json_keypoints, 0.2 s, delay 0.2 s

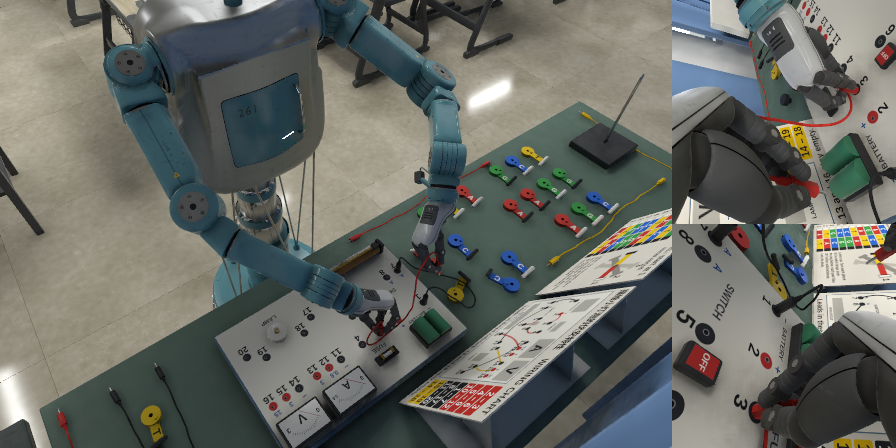R 608 -24 62, 25 2 -97, 26 96 9, 0, tips 13 38 124, 23 48 125, 4 55 125. L 610 117 190, 44 11 -89, -26 97 0, 3, tips 15 -35 124, 25 -50 125, 7 -56 125. Base. Camera 958 -411 1026, -51 38 -77, 59 81 1
{"right": {"points": [577.1, -26.4, 177.9, 604.9, -33.4, 60.9, 610.1, -14.1, 62.7], "thumb": [12.9, 37.7, 123.8], "index": [22.9, 48.4, 125.0], "middle": [4.1, 55.0, 125.5]}, "left": {"points": [557.2, 103.5, 296.4, 607.2, 128.6, 189.6, 613.2, 105.9, 189.7], "thumb": [14.6, -34.5, 124.0], "index": [24.5, -50.1, 125.2], "middle": [6.6, -55.8, 124.9]}, "base": [0.0, 0.0, 0.000]}

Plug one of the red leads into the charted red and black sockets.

{"right": {"points": [577.0, -27.2, 174.7, 604.4, -34.7, 57.7, 609.7, -15.4, 59.4], "thumb": [13.6, 40.2, 123.6], "index": [22.9, 47.4, 125.3], "middle": [4.4, 53.8, 125.0]}, "left": {"points": [558.7, 103.7, 295.7, 608.9, 127.1, 188.8, 614.1, 107.8, 188.9], "thumb": [16.0, -45.1, 120.4], "index": [22.5, -44.4, 122.9], "middle": [6.2, -51.3, 123.0]}, "base": [-0.2, -0.1, 0.000]}
